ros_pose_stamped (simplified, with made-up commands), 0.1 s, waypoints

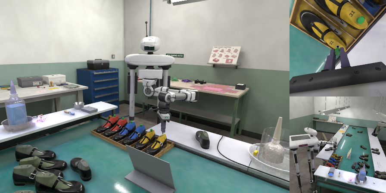R 679 40 828, 0 0 -100, -100 -8 0, 14. Base. Camera 1774 -180 1326, -97 8 -24, 8 100 2
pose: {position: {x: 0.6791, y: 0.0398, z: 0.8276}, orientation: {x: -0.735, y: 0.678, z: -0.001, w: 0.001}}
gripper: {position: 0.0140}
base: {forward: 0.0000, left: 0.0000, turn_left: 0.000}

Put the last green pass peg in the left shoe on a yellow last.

pose: {position: {x: 0.6791, y: 0.0397, z: 0.8216}, orientation: {x: -0.736, y: 0.677, z: 0.002, w: 0.000}}
gripper: {position: 0.0001}
base: {forward: -0.0001, left: 0.0002, turn_left: 0.001}
